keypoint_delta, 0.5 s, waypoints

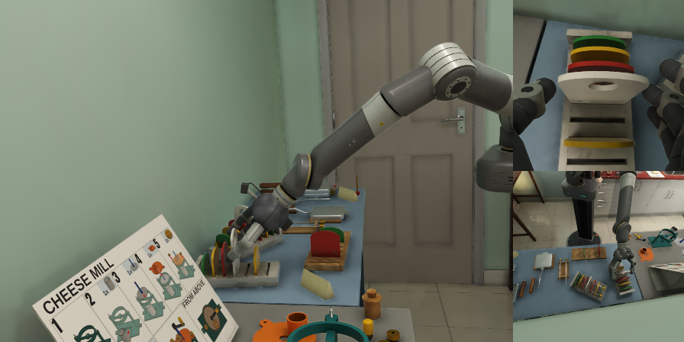R -90 458 1251, -71 69 11, 13 -2 99, 97, tips 0 -60 175, 30 73 178, 0 61 178, -30 73 178. Base. Camera 1395, -2 20 98, 100 8 0

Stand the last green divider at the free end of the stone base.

R501499501500500505499501496t500500500i500500500m500500500r500500500 B500500500
